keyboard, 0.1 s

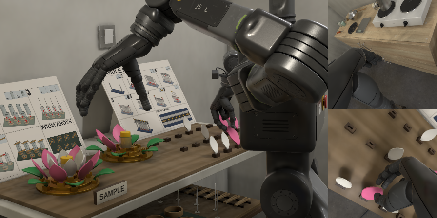R 213 420 1832, 34 90 -28, -70 44 57, 15, tips 15 32 124, 23 61 125, 6 62 125, -10 40 66, -21 39 59. L -95 187 1003, 0 100 0, 99 0 17, 96, tips 15 12 123, 21 -106 124, 4 -106 125, -13 -107 122, -28 -104 102. Base. Camera 504, 0 19 98, 100 3 0

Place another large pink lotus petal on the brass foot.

R> d2 f4 s1 x1
